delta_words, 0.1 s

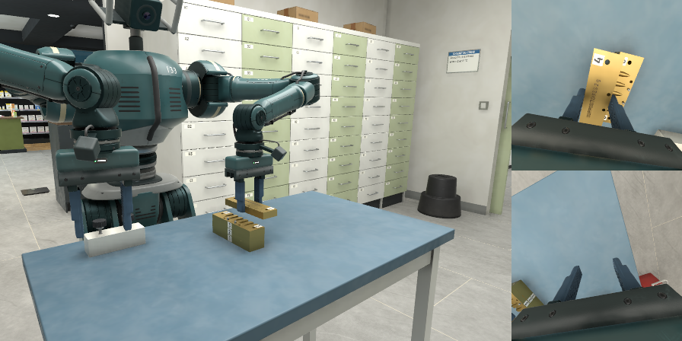R -238 191 522, 0 100 0, -87 0 -48, 58. L -13 243 809, 1 100 0, -78 0 -63, 42. Base. Camera 320, 0 19 98, 100 0 0

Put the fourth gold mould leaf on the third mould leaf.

R right 0 L left 8 up 2 near 8 tipaway 0 close 12 B500500500
